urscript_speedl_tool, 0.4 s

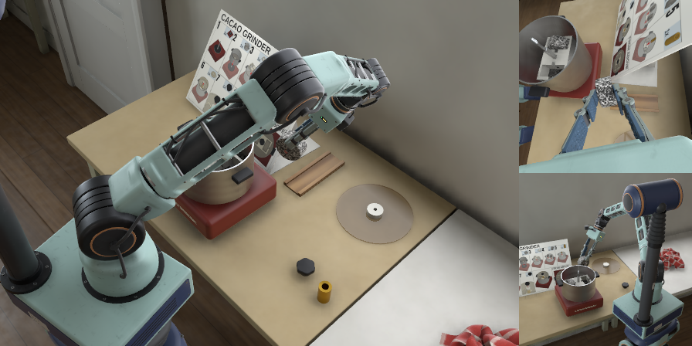R 98 963 1033, -47 83 28, 52 1 85, 35. Base. Camera 1160, 0 73 69, 100 0 0

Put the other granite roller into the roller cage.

speedl(in_tool([0.130, -0.075, -0.080, 0.38, -0.07, -0.58]), a=5)
rq_move(255)
set_base([0.000, 0.000, 0.000])
